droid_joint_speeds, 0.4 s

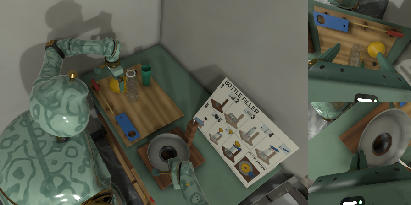R joints 113 58 -118 134 -116 62 -101, 392 -170 906, 12 32 -94, 32 88 34, 3. L joints 83 71 -59 125 144 -134 103, 394 325 1009, 0 0 -100, 0 100 0, 110. Torso joints 281. Base. Camera 132 -391 1845, 34 49 -80, 84 -54 2

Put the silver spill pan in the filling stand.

[-0.02, -0.14, 0.01, -0.05, -0.06, 0.05, 0.10, 1.00, 0.00, 0.00, 0.00, 0.00, 0.00, 0.00, 0.00, 0.00, 0.000, 0.000, 0.000, 0.000]
